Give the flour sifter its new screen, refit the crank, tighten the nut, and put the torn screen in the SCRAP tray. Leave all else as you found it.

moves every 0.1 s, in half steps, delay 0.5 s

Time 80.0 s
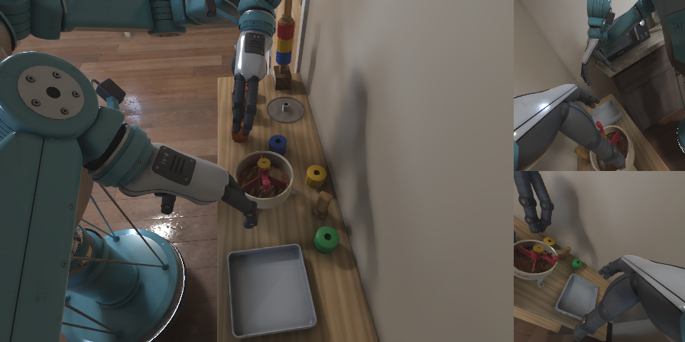C555 R484585290500600500599500489096t515488623i523605624m506606625e452562224 L493588343480595476491523597096t515512623i523394624m506394625e447575414

L520504484512514487500e520458480
L519502490511512489500e518460480
L519500496509510489500e514466485
L516498498507508489500e509470489
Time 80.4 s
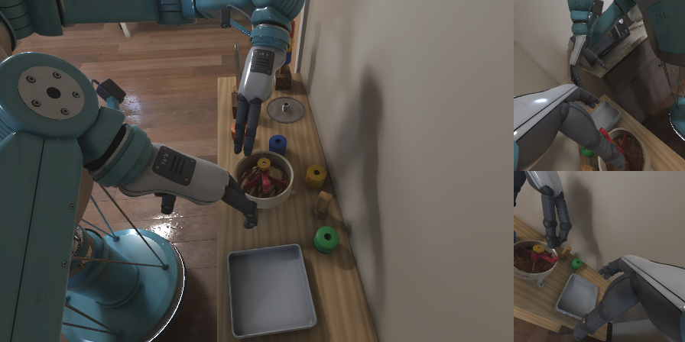C555 R484585290500600500599500489096t515488623i523605624m506606625e452562224 L497589335486598486511516598096t515512623i523394624m506394625e455565407

L512500499507506491500e507474491
L510500501507506495500e505482491
L508500501504504496500e505486493
hold
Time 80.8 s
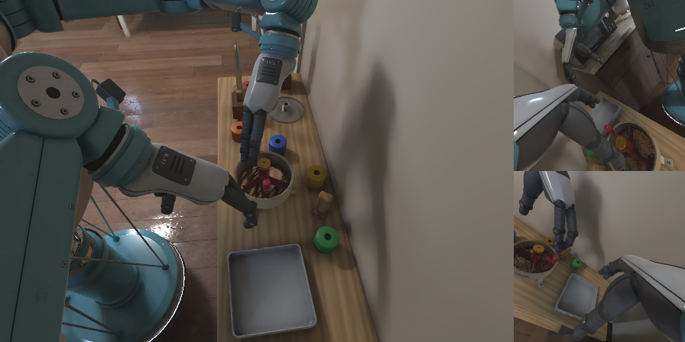C555 R484585290500600500599500489096t515488623i523605624m506606625e452562224 L501590332494600495522507597096t515512623i523394624m506394625e460556403

L502498500
hold
L500500500
hold
